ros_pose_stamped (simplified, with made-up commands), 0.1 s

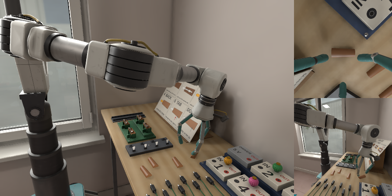R 592 -333 38, -14 15 -98, -97 -20 10, 68, tips 0 -41 200, 35 20 200, -36 20 200. Base. Camera 169 -924 492, 34 88 -33, 93 -36 0
pose: {position: {x: 0.5918, y: -0.3325, z: 0.0381}, orientation: {x: -0.769, y: 0.630, z: 0.102, w: 0.017}}
gripper: {position: 0.0685}
thumb: {thumb_x: 0.0000, thumb_y: -0.0407, thumb_z: 0.2000}
index: {index_x: 0.0350, index_y: 0.0202, index_z: 0.1997}
middle: {middle_x: -0.0355, middle_y: 0.0203, middle_z: 0.1998}
base: {forward: 0.0000, left: 0.0000, turn_left: 0.000}

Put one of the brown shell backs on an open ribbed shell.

pose: {position: {x: 0.5916, y: -0.3327, z: 0.0198}, orientation: {x: -0.770, y: 0.630, z: 0.102, w: 0.017}}
gripper: {position: 0.0679}
thumb: {thumb_x: 0.0000, thumb_y: -0.0405, thumb_z: 0.2000}
index: {index_x: 0.0341, index_y: 0.0200, index_z: 0.1997}
middle: {middle_x: -0.0348, middle_y: 0.0204, middle_z: 0.1998}
base: {forward: 0.0000, left: -0.0001, turn_left: 0.000}
